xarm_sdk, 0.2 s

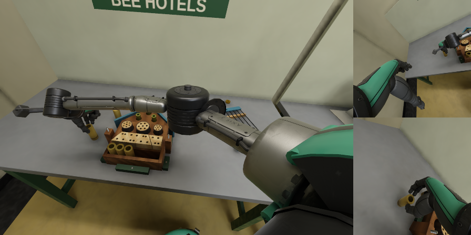R 611 72 77, 0 0 -100, 97 -25 0, 32, tips 15 24 124, 24 72 125, 6 71 125, -10 40 66, -21 39 59. L 410 331 396, 0 0 -100, -99 16 0, 96, tips 15 12 123, 21 -106 124, 4 -106 125, -13 -107 122, -28 -104 102. Base. Head -28 39. Camera 117 -40 510, 62 -37 -69, -47 -88 5
right.set_servo_cartesian([610.6, 72.3, 76.9, 179.8, -0.2, 75.6])
right.set_gripper_position(285)
right.move_thumb(15.0, 24.3, 124.2)
right.move_index(23.8, 71.5, 125.2)
right.move_middle(5.8, 71.5, 125.0)
right.move_ring(-10.5, 40.2, 65.6)
right.move_little(-21.1, 39.2, 59.2)
left.set_servo_cartesian([409.6, 330.8, 396.4, -179.8, -0.1, -99.4])
left.set_gripper_position(850)
left.move_thumb(15.1, 12.0, 123.1)
left.move_index(21.1, -105.7, 124.2)
left.move_middle(4.0, -106.2, 125.3)
left.move_ring(-12.5, -106.9, 121.5)
left.move_little(-28.1, -104.4, 102.2)
base.move(0.0, 0.0, 0.0)
head.move(-28.3, 39.2)

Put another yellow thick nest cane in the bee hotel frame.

right.set_servo_cartesian([610.6, 72.3, 77.1, 179.8, -0.2, 75.6])
right.set_gripper_position(251)
right.move_thumb(15.5, 28.2, 123.2)
right.move_index(23.8, 69.0, 124.7)
right.move_middle(5.8, 69.5, 124.5)
right.move_ring(-10.2, 40.3, 64.9)
right.move_little(-21.4, 39.1, 59.5)
left.set_servo_cartesian([409.5, 330.5, 396.5, -179.8, -0.1, -99.4])
base.move(0.0, -0.1, 0.0)
head.move(-28.2, 39.1)
